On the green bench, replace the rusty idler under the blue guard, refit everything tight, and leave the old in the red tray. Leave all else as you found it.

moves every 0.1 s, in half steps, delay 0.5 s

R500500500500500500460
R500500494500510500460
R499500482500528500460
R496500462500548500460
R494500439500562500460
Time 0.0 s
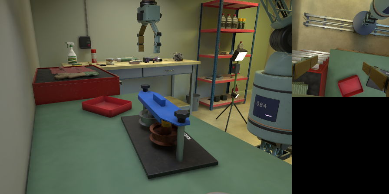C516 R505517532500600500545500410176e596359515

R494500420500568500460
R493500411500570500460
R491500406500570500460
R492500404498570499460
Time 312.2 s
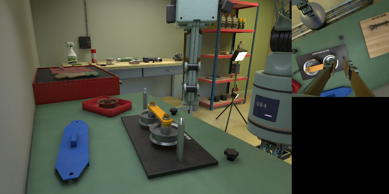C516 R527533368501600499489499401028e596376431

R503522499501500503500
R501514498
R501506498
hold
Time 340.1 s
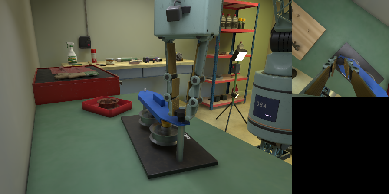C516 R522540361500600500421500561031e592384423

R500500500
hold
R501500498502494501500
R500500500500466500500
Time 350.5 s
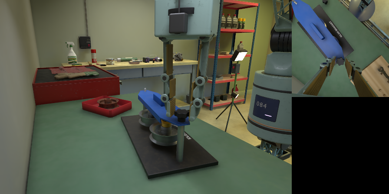C516 R522540361500600500591500458044e592384423

R500500500500468500500
hold
hold
hold
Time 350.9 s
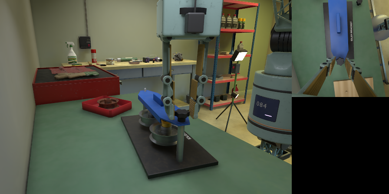C516 R522540361500600500598500517044e592384423

R500500500500502500460
R500500500500500500460
R500500500500500500460
R500500500500500500467
hold
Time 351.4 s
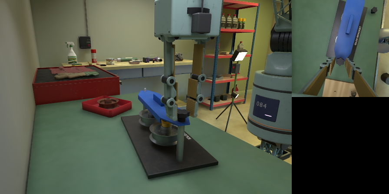C516 R522540361501600500592500538044e592384423

hold
R500500500500518500500
R500500500500550500500
R500500500500576500500
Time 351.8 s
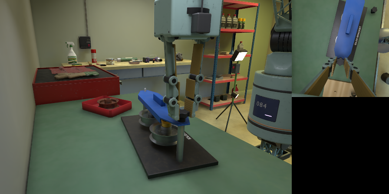C516 R522540361500600500592500538032e592384423

R500500500500584500500
R500500500502584501500
R500500500502582501500
R500500500500582500500
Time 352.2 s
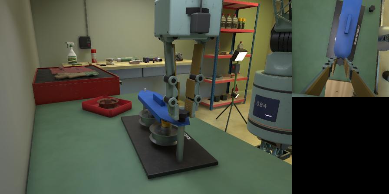C516 R522540361500600500596500530031e592384423

R500500500502584501500
R500500500502584501500
R500500500500584500500
R500500500500584500500
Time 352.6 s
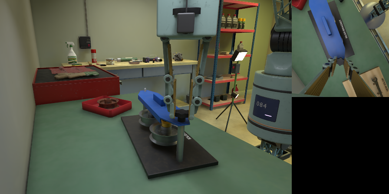C516 R522540361500600500597500478031e592384423

R500500500500584500500
R500500500500582500500
R498500499500582500500
R498500499500584500500
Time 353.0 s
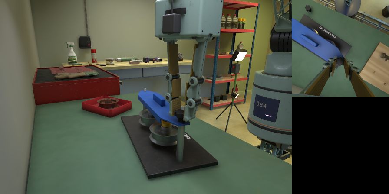C516 R522540361500600500561500421031e592384423

R500500500500584500500
R500500500500584500500
R499500502501584498500
R499500502500584500500
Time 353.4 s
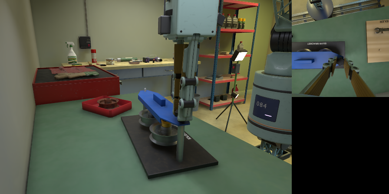C516 R522540361500600500513500401031e593384423

R499500502500584500500
R499500502501582498500
R499500502500582500500
R499500502500582500500
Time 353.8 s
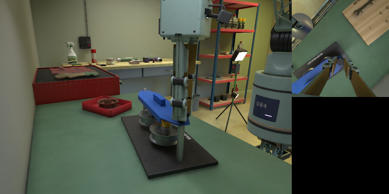C516 R522540361500600500454500411031e593384423

R499500502500584500500
R499500502500584500500
R499500502500584500500
R499500502500584500500
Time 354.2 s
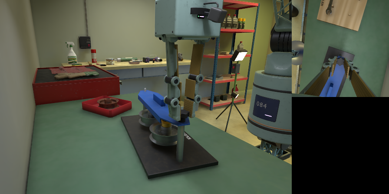C516 R522540361500600500408500461031e593384423

R499500502500578500513
R499500502500550500500
hold
hold
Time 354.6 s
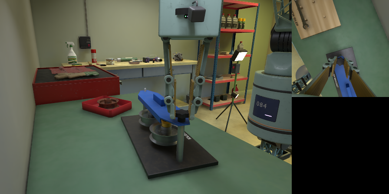C516 R522540361500600500402500521031e593384423

hold
hold
hold
hold
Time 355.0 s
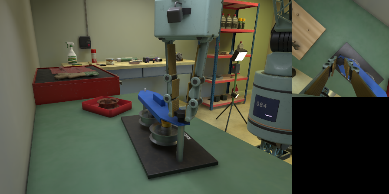C516 R522540361500600500420500560031e592384423

R500500500500494500500
R500500500500466500500
R500500500500434500500
R501500498500418500500
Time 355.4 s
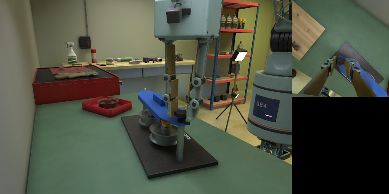C516 R522540361500600500421500561043e592384423

R501500498500414500500
R500500500500414500500
R499500502500416500500
R500500500500416500500
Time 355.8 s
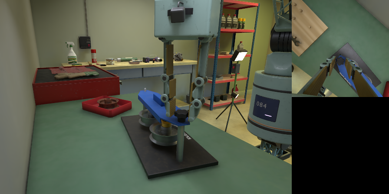C516 R522540361500600500412500548044e592384423

R500500500500416500500
R500500500501416498500
R500500500501416498500
R500500500500414500500
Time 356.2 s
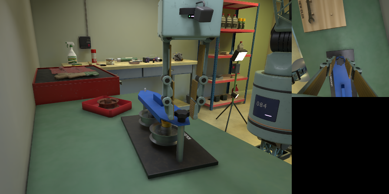C516 R522540361500600500401500487044e593384423

R500500500500414500500
R500500500500414500500
R500500500500416500500
R502500501500416500500
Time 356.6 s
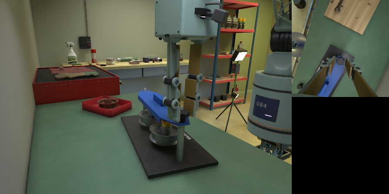C516 R522540361500600500421500438044e592384423

R500498500500416500500
R500500500500416500500
R500500500500416500500
R500500500500414500500
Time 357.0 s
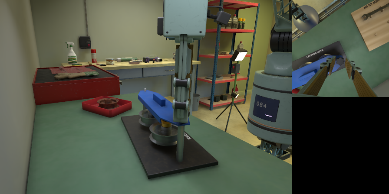C516 R522540361500600500472500404044e592384423

R500500500500414500500
R500500500500416500500
R500500500500416500500
R500502500500416500500
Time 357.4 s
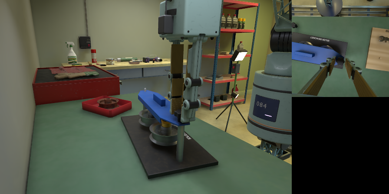C516 R522540361500600500533500406044e593384423

R500500500500416500500
R500500500500416500500
R500500500500416500500
R500500500500416500500
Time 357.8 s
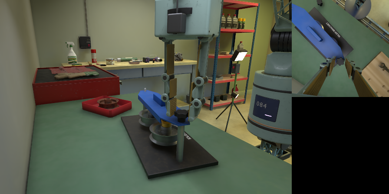C516 R522540361500600500586500449044e593384423

R500500500500416500500
R500500500500414500500
R500498500500414500500
R500500500500416500500
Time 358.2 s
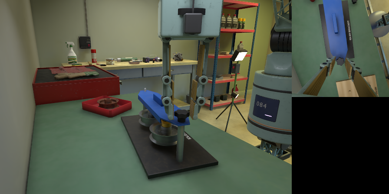C516 R522540361500600500600500501044e592384423

R500500500500416500500
R500500500500416500500
R500500500500426500500
R500500500500458500500
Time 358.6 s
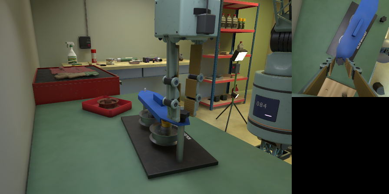C516 R522540361500600500576500565044e592384423

R500500500500486500500
hold
R498500499500500500460
R498500499500500500460
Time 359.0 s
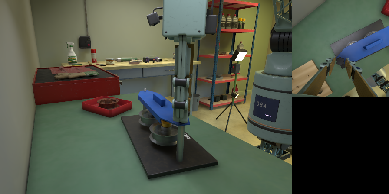C516 R522540361500600500525500597044e592384423

R500500500500500500460
hold
R500500500500500500466
hold
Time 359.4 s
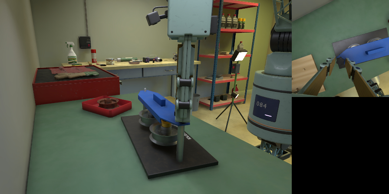C516 R522540361500600500513500599044e592384423

hold
hold
R500500500500510500500
R500500500500542500500
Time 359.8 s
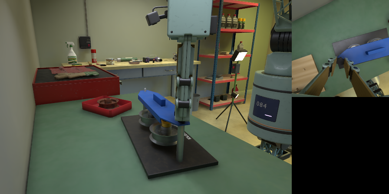C516 R522540361500600500513500599032e592384423

R500500500500570500500
R500500500500582500500
R500500500500584500500
R500500500500584500500
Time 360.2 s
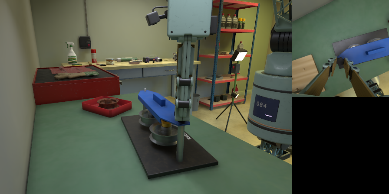C516 R522540361500600500513500599031e592384423

R500500500500584500500
R500500500500584500500
R500500500500584500500
R500500500500582500500
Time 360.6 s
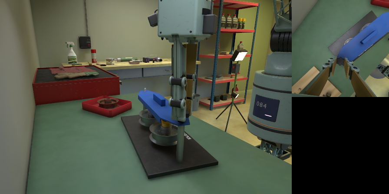C516 R522540361500600500559500581031e592384423

R500500500500582500500
R500500500500584500500
R500500500500584500500
R500500500500584500500
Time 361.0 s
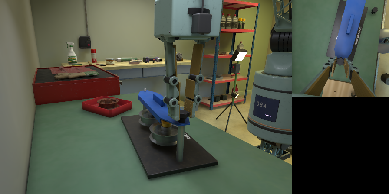C516 R522540361500600500595500532031e592384423

R500500500500582500500
R500500500500582500500
R500500500500582500500
R500500500500582500500
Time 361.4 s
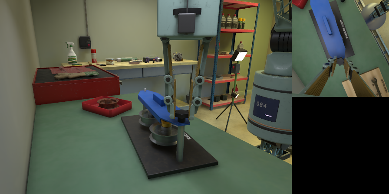C516 R522540361500600500598500480031e592384423

R500500500500582500500
R500500500500584500500
R500500500500584500500
R500500500500584500500
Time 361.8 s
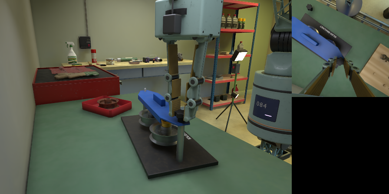C516 R522540361500600500564500423031e592384423

R500500500500582500500
R500500500500582500500
R500500500500582500500
R500500500500584500500
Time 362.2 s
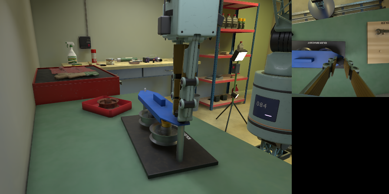C516 R522540361500600500508500400031e592384423

R500500500500570500500
R500500500500540500500
hold
hold
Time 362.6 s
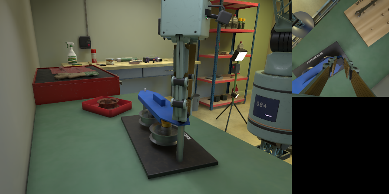C516 R522540361500600500450500413031e593384423

R499500502500532500500
R499500502500568500500
R500500500500584500500
R500500500500584500500
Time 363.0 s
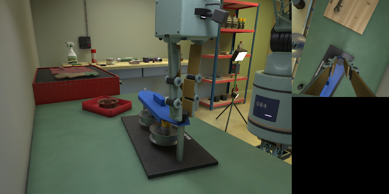C516 R522540361500600500420500440031e593384423

R500500500500584500500
R500500500500584500500
R500500500500568500500
R499500502500540500500
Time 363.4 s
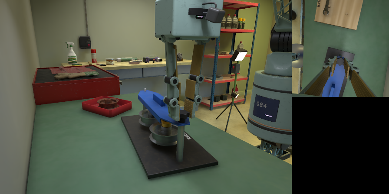C516 R522540361500600500408500460031e593384423

hold
hold
R500500500500536500500
R500500500500564500513
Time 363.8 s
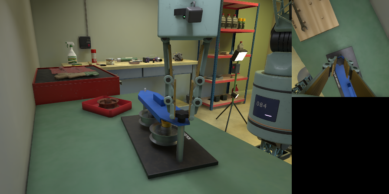C516 R522540361500600500403500525031e592384423

R500500500500552500500
R500500500500524500500
hold
R500500500500496500500
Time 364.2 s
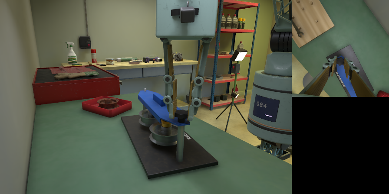C516 R522540361500600500407500536031e592384423

R500500500500466500500
R500500500500436500500
R500500500500420500500
R500500500500416500500
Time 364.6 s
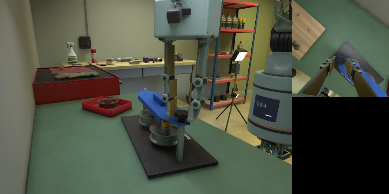C516 R522540361500600500420500560044e592384423

R500500500500416500500
R500500500500418500500
R500500500500426500500
R500500500500454500500
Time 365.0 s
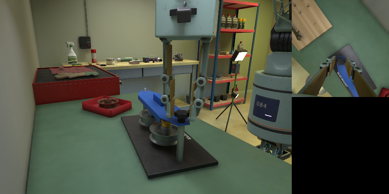C516 R522540361500600500406500534044e592384423

hold
hold
R500500500500502500460
R500500500500500500460
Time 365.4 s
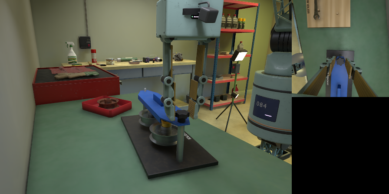C516 R522540361500600500403500475044e592384423

R500500500500500500460
R500500500500500500460
hold
hold
hold
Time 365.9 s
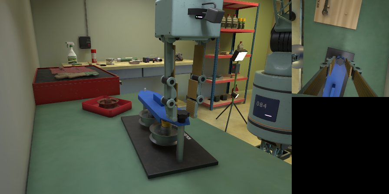C516 R522540361500600500408500462044e592384423

hold
R500500500500508500500
R500500500500534500500
R500500500500562500500
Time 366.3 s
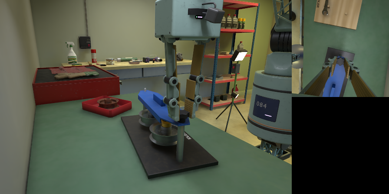C516 R522540361500600500408500462032e592384423

R500500500500576500500
R500500500500572500500
R500500500500550500500
hold
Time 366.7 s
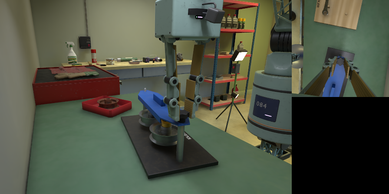C516 R522540361500600500407500463031e592384423

hold
R500500500500512500513
hold
hold
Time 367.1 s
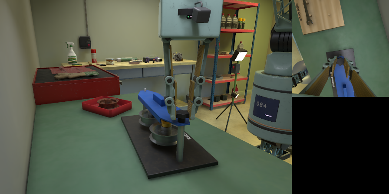C516 R522540361500600500400500505031e592384423

hold
hold
R500498500
R500492500
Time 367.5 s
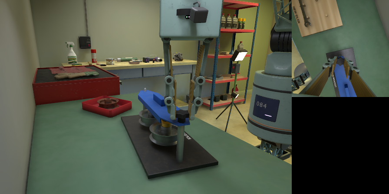C516 R522541361500600500400500508032e592384423

R500482500
R500474500500500500503
R501464513500492500500
R502460531500480500500
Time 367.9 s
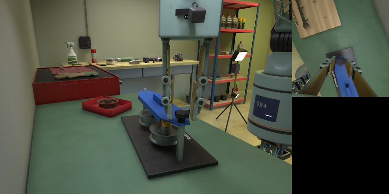C516 R522540361500600500401500512044e592384423

R507464561500464500500
R509476590501450498500
R512488609501442498500
R511496615501440498500
